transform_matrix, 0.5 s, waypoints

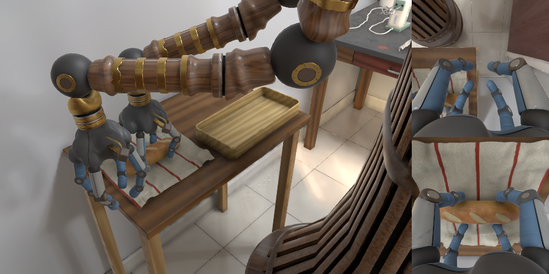R 588 100 30, 0 0 -100, 94 34 0, 99, tips 0 -59 179, 59 0 179, 0 59 179, -59 -1 179. L 533 329 109, -16 7 -98, -33 94 12, 52, tips 0 36 179, 36 0 179, 0 -36 179, -36 0 179. Base. Camera 124 756 679, 31 -73 -61, -93 -37 -4
right matrix: -0.335 0.942 -0.003 0.588 0.942 0.335 -0.004 0.100 -0.003 -0.004 -1.000 0.030; gripper: 0.099; thumb: 0.000 -0.059 0.179; index: 0.059 0.000 0.179; middle: 0.000 0.059 0.179; ring: -0.059 -0.001 0.179
left matrix: -0.931 -0.328 -0.160 0.533 -0.343 0.937 0.071 0.329 0.127 0.121 -0.985 0.109; gripper: 0.052; thumb: 0.000 0.036 0.179; index: 0.036 0.000 0.179; middle: 0.000 -0.036 0.179; ring: -0.036 0.000 0.179
base: 0.000 0.000 0.000

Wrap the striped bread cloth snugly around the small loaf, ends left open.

right matrix: -0.335 0.942 -0.002 0.588 0.942 0.335 -0.004 0.101 -0.003 -0.003 -1.000 0.087; thumb: 0.000 -0.060 0.179; index: 0.060 0.001 0.179; ring: -0.059 0.000 0.179
left matrix: -0.931 -0.328 -0.160 0.533 -0.343 0.937 0.071 0.328 0.127 0.121 -0.985 0.109; ring: -0.035 0.000 0.180
